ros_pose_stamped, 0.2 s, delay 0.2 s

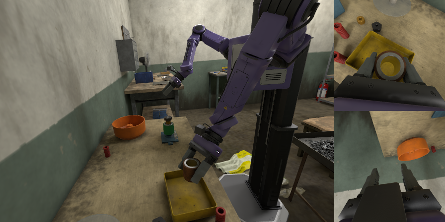R 533 -166 1002, 73 13 -67, -17 99 0, 58. L 450 448 875, 61 35 -71, 49 -87 0, 62. Camera 494 865 1246, 3 -94 -34, -100 -1 -7
right_pose: {position: {x: 0.5327, y: -0.1658, z: 1.0021}, orientation: {x: -0.079, y: 0.911, z: 0.035, w: 0.404}}
right_gripper: {position: 0.0579}
left_pose: {position: {x: 0.4503, y: 0.4483, z: 0.8747}, orientation: {x: -0.893, y: -0.236, z: -0.370, w: 0.098}}
left_gripper: {position: 0.0617}

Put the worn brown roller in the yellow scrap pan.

right_pose: {position: {x: 0.5326, y: -0.1662, z: 1.0020}, orientation: {x: -0.079, y: 0.911, z: 0.034, w: 0.404}}
left_pose: {position: {x: 0.4498, y: 0.4528, z: 0.8749}, orientation: {x: -0.891, y: -0.243, z: -0.370, w: 0.101}}
left_gripper: {position: 0.0516}
